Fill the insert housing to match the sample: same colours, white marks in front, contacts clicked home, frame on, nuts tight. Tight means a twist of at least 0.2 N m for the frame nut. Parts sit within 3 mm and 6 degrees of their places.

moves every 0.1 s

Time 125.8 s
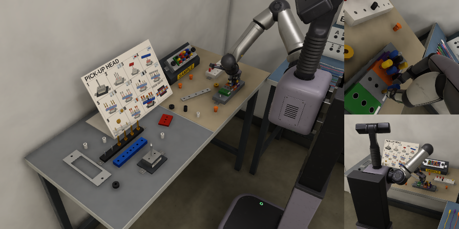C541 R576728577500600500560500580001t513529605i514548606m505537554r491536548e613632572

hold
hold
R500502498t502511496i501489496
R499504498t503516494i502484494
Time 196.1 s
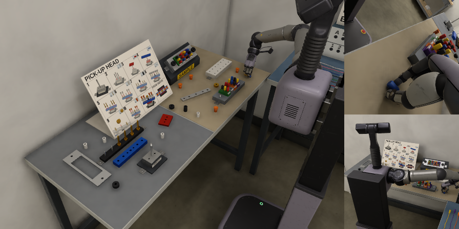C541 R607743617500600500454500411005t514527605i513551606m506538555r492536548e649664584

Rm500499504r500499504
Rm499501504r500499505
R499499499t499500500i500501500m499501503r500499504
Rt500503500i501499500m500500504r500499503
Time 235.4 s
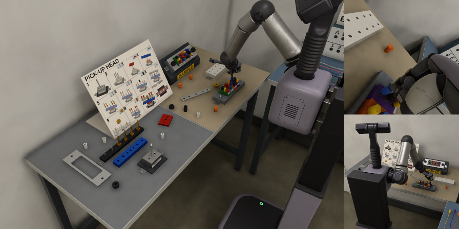C541 R579726594506599512560487579000t518537568i515539604m505537562r492534556e587621541

hold
R500499499
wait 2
R500500499
R500505499
R501512499
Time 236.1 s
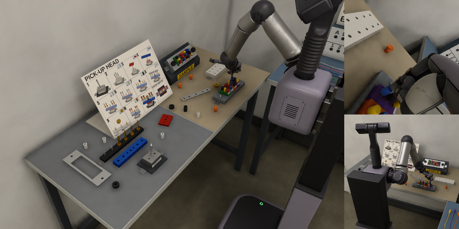C541 R579726594506599513560487579000t518537568i515540604m505537562r492534556e587621541

R500516499e491512504
R500516498e492512505
R500516498i499502501
R500514499
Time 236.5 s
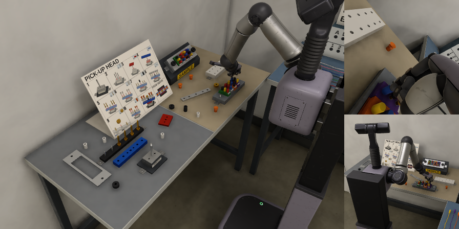C541 R579729594506599513560486579000t518537568i515538604m505537562r492534556e585624542

R499502499
R499491499499500500500i499504501
R504485496i499505501
R511484491
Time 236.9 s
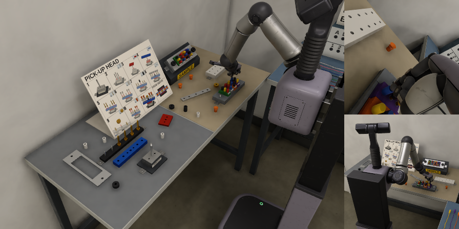C541 R579729594506599513560486579000t518537568i515539604m505537562r492534556e586622541

R514490488i500502501
R509497491
R503505497
R499513500e492509505
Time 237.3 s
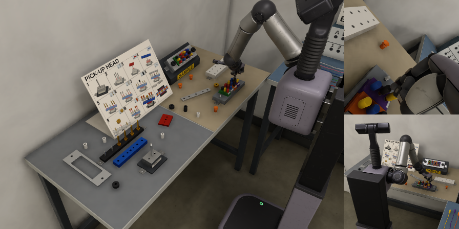C541 R583726591505599513560486579000t518537568i515540605m505537562r492534556e587620539

R499517500
R500516499i500499500
R500517498
hold
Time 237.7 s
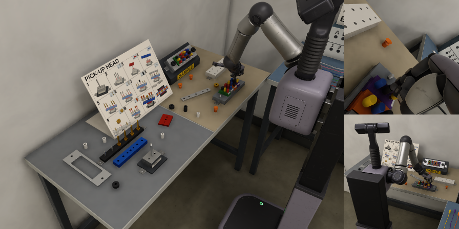C541 R583730591506599514560486579000t518537568i515539604m505537562r492534556e585623540

R499503499i499502500
R499491499i499502501
R503485496i499501500
R511485491i500499500
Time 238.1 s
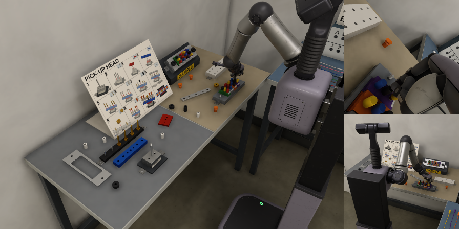C541 R583728592506599513560486579000t518537568i514541605m505537562r492534556e586621539

R513490488i500499500e508489493
R509497491
R503505497
R500513500
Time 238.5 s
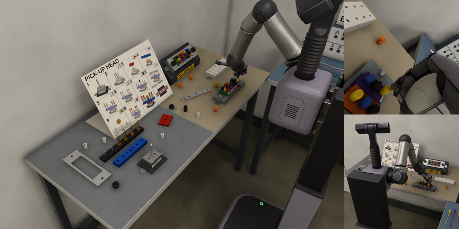C541 R586727589505599513560486579000t518537568i514540605m505537562r492534556e588619538

R499517500
R499516499
R500516498
Ri500501500
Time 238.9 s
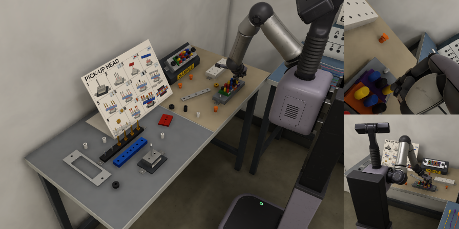C541 R586730589506599514560486579000t518537568i515539604m505537562r492534556e585622538

R499503499
R499491499i500502501
R499479499i500501500e519482498
R500469500i500502501e526476497
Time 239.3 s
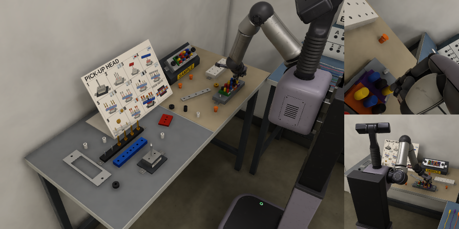C541 R586728589506599513560486579000t518537568i515539604m505537562r492534556e586620537

R501470498
R501480498i500501500
Ri500501500
hold
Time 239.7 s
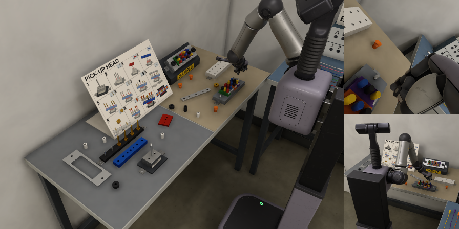C541 R586721589505599513560486579000t518537568i515538604m505537562r492534556e592615536

Ri499501500
hold
R500497499
R500491499
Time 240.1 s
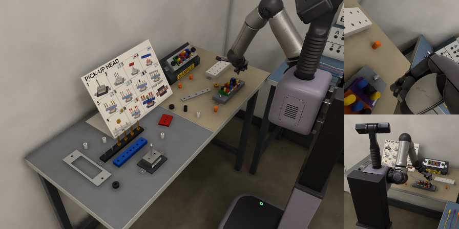C541 R586720589506599513560486579000t518536568i515537604m505537562r492534556e593615536

R500483499
R500479499
R500479499
R500485499
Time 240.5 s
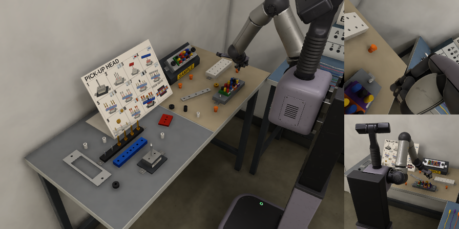C541 R586714589505599513560486579000t518536568i515537604m505537562r492534556e597611535

hold
hold
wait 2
R499499499
R496502497498499501500
